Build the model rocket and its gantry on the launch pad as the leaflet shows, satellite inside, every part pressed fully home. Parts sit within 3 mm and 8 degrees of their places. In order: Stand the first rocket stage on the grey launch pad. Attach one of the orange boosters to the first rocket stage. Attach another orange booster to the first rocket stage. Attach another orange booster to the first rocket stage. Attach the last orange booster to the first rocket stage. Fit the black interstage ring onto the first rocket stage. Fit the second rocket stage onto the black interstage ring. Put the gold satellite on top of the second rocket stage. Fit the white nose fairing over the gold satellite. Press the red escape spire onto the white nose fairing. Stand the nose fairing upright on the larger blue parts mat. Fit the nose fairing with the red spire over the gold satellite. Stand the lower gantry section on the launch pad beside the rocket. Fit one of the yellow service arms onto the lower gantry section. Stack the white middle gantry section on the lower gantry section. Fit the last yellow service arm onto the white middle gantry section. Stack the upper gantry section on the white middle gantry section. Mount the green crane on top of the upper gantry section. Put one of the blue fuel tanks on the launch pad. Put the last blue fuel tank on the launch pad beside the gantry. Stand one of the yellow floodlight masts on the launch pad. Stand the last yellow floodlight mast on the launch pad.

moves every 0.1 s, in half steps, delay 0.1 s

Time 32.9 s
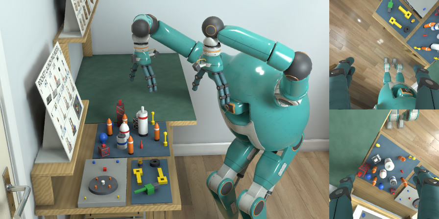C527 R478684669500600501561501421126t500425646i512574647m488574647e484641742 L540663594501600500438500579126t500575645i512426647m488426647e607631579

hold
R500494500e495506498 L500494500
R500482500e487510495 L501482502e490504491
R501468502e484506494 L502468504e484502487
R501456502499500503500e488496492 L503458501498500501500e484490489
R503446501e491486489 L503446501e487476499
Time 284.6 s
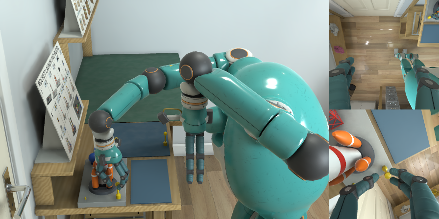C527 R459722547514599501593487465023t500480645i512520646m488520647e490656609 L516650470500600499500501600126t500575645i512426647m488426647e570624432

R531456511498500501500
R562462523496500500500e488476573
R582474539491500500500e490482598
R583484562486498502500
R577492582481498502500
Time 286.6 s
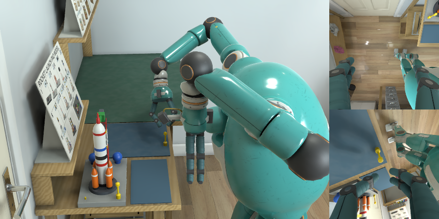C527 R501715638509585448595477479023t500480645i512519646m488520647e554635706 L516650470500600499500501600126t500575645i512426647m488426647e570624432

hold
R500502500
hold
R500502500
R499508498499500498500
R498516496
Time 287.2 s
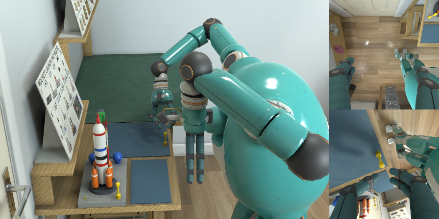C527 R501718639509585448595477479023t500480645i512519646m488520647e554637706 L516650470500600499500501600126t500575645i512426647m488426647e570624432

R499526498e489510500
R500530500e489510500
R500526500
R500520500
hold
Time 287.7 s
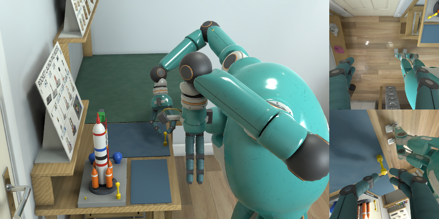C527 R501724638510584447595476480023t500480645i512519646m488520647e551640706 L515650470500600499501501600126t500575645i512426647m488426647e570624432

hold
R500500500
hold
Rt500505501i500496501
Rt500511498i500490497
Rt500511497
Rt500512496i500490496
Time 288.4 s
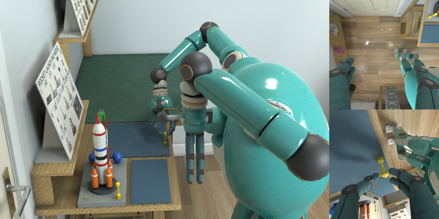C527 R501725638510585448595476480017t500484646i512516647m488520647e551640706 L516650470500600499500501600126t500575645i512426647m488426647e570624432

Rt500511496i500490496
Rt500510497
hold
Rt500508497
hold
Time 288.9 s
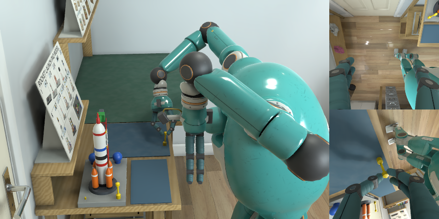C527 R501725638510585448595476480009t500490644i512513645m488520647e551640706 L516650470500600499500501600126t500575645i512426647m488426647e570624432

hold
R496478491
R493458479500502500500
R488456457500506500500
R482466438500510500500
R480480428499518498500
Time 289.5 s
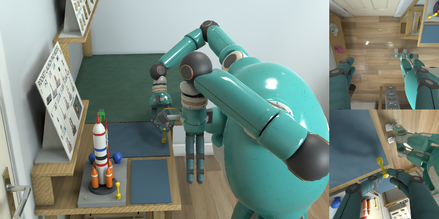C527 R500718634509585448595476478009t500490644i512514645m488520647e550639705 L516650470500600499500501600126t500575645i512426647m488426647e570624432

R479488426499526498500
R480494424500532500500
R480496424500536500500e454518485
R482496423499540498500
R481494425499540498500
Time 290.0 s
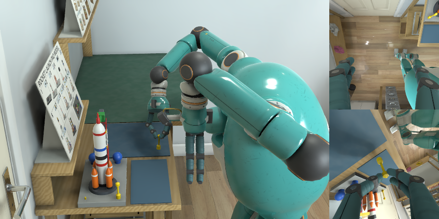C527 R494715614497585447586476455009t500490644i512514645m488520647e539645703 L516650470500600499500501600126t500575645i512426647m488426647e570624432

R483498425499540498500
R480496424499540498500
R480496424499540498500
R480496424498540501500
R480496424498540501500
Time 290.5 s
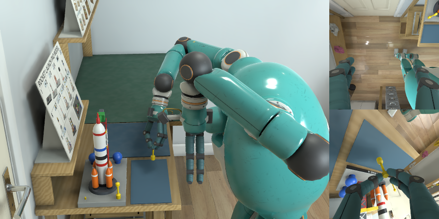C527 R489714593480585452564475428009t500490644i512514645m488520647e521655693 L516650470500600499500501600126t500575645i512426647m488426647e570624432

R479496422499540498500
R479496422499540498500
R482496423500540500500
R482496423500540500500
R482498423498538501500
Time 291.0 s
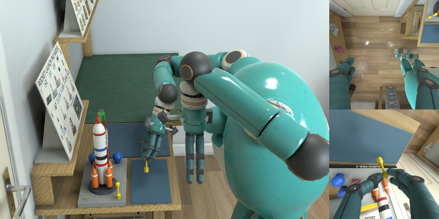C527 R483713573464585462534474410009t500490644i512514645m488520647e502668670 L515650470500600499500501600126t500575645i512426647m488426647e570624432

R480498424498538501500
R479498422500540500500
R479496422500540500500
R478496424500538500500e482498388
R470496430498538501500
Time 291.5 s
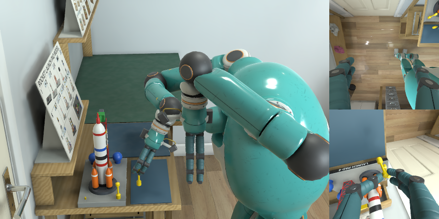C527 R478712552453585477499474403009t500490644i512514645m488520647e492673638 L515650470500600499500501600126t500575645i512426647m488426647e570624432

R459496440498538501500
R443496459498538501500
R431494482498538501500
R430496509498538501500
R430498524498538501500
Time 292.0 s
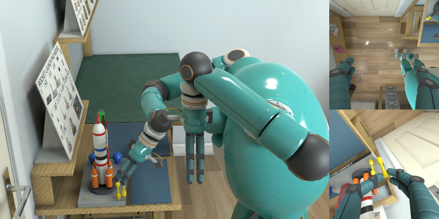C527 R465711539448585495465473410009t500490644i512514645m488520647e491671616 L516650470500600499500501600126t500575645i512426647m488426647e570624432

R429502528499536503500
R429506527501532502500
R428514520500524500500
R428518516498518501500
R437522510499510503500
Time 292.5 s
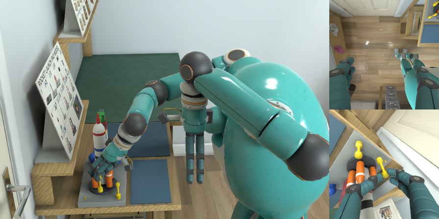C527 R445713545448585511439473425009t500490644i512514645m488520647e492669612 L516650470500600499500501600126t500575645i512426647m488426647e570624432

R450520504
R470512502
R491504500
hold
hold
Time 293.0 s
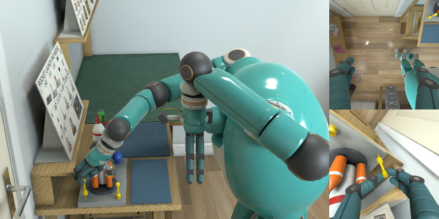C527 R434717547448584513436472428009t500490644i512514645m488520647e492669608 L515650470500600499500501600126t500575645i512426647m488426647e570624432

R500504500
R499510498498500501500
R499512498
R500512500
R500514500e502500499
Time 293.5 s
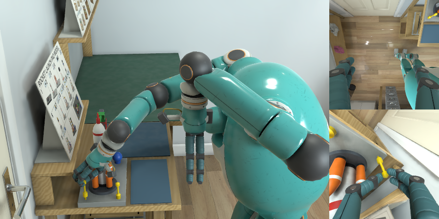C527 R434718546448584512437471428009t500490644i512514645m488520647e493670609 L515650470500600499500501600126t500575645i512426647m488426647e570624432

R502518499e502500499
R500512500e502502499
Re500504500
hold
R500500500
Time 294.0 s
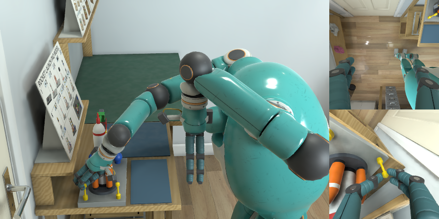C527 R434721546448584512437471428009t500491644i512514645m488520647e493671608 L516650470500600499500501600126t500575645i512426647m488426647e570624432

Rt500506498i500492497
Rt500502499i500497499
Rt500499500i500501500m500501500
Rt500498500i500502500m500503500
Rt500497500i500503500m500504500
Rt500497500m500502500
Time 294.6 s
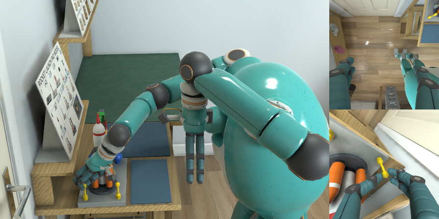C527 R434721546448584512437471428012t500489644i512516646m488521647e493671609 L516650470500600499500501600126t500575645i512426647m488426647e570624432

Rm500499500
Rt500494500m500497500
Rt500494501i500501501m500497500
Rt500494501i500501501
Ri500501501
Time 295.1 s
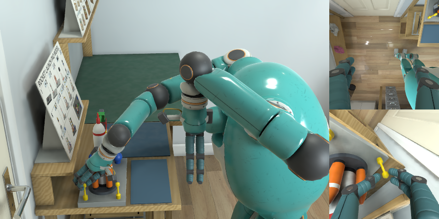C527 R434721546448584512437471428019t500483645i512518646m488521647e493671609 L516650470500600499500501600126t500575645i512426647m488426647e570624432

Ri500501500
hold
R504498498t500495500i500505500m500504500
R521484493t500487500i500513500m500512500
R541468484501500497500t500480500i500520500m500520500
R566448476499500492500t500475500i500525500m500525500
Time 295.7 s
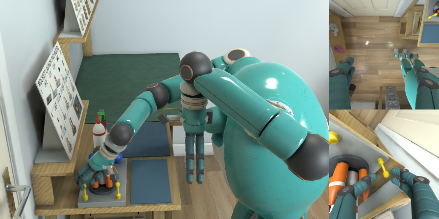C527 R437719545448584512437471428037t500472646i512526647m488526647e493671609 L515650470500600499500501600126t500575645i512426647m488426647e570624432

R585434470496500486500t500473500i500527500m500528500
R592428467497500482500t500473500i500528500m500528500
R595426468497500482500t500471499i500529499m500528499e493448479
R596420476496500480500t500481499i500520499m500519499e486416493
R593416494496500480500m500511499e485398506
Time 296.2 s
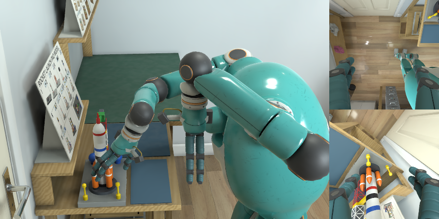C527 R461701538459591509434477429120t500431646i512568647m488568647e492664606 L515650470500600499500501600126t500575645i512426647m488426647e570624432

R584414523496502480500t500497500e488392532
R574414551496502480500e491386559
R562418573495500478500e498386581
R553420586495500478500e510386598
R547422593495502478500e518406601
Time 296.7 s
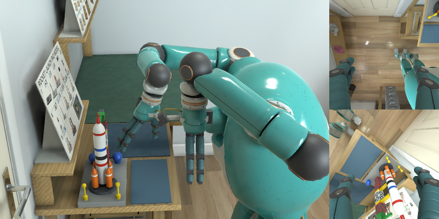C527 R481679549475597506431486429126t500425646i512574646m488574646e489635617 L516650470500600499500501600126t500575645i512426647m488426647e570624432

R548424595497502477500e524426601
R547424593497500477500e530442598
R547420593496500480500e535456596
R548424595496500480500e541464594
R548436595497500482500e551460593
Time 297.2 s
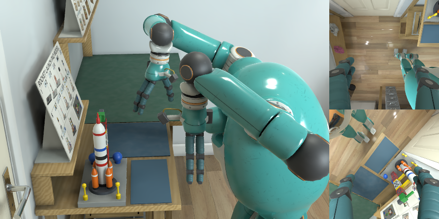C527 R494658574492600502429495430126t500425646i512574646m488574646e496616644 L516650470500600499500501600126t500575645i512426647m488426647e570624432

R544486588498500486500e544488592
R536538574499502492500
R521586543
R507612517501500497500
R501624502
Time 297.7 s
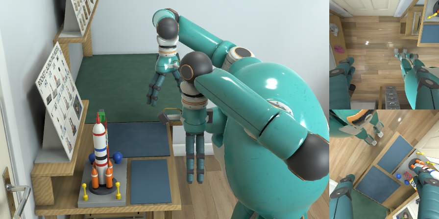C527 R503665592500600500428500430126t500425646i512574646m488574646e505616666 L516650471500600499500501600126t500575645i512426647m488426647e570624432

R500622500
R501596502
R501568502
R500534500
hold
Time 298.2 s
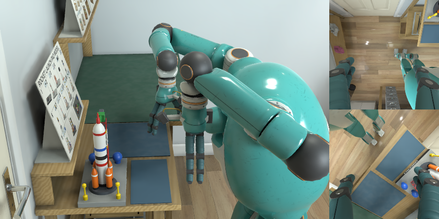C527 R503691593501600501428501430126t500425646i512574646m488574646e500631667 L516650470500600499500501600126t500575645i512426647m488426647e570624432

hold
hold
hold
hold
hold
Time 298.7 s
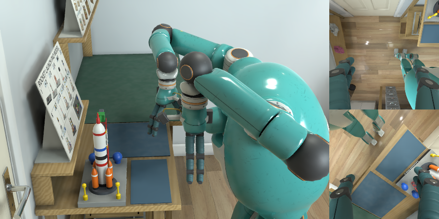C527 R503691592501600500428501430126t500425646i512574646m488574646e500632667 L516650470500600499500501600126t500575645i512426647m488426647e570624432

hold
hold
hold
hold
hold
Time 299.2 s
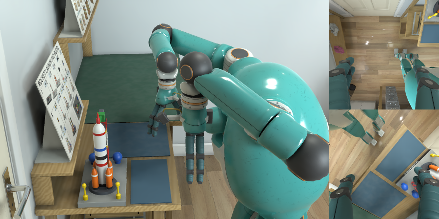C527 R503691592501600500428501430126t500425646i512574646m488574646e500632667 L516650470500600499500501600126t500575645i512426647m488426647e570624432

done
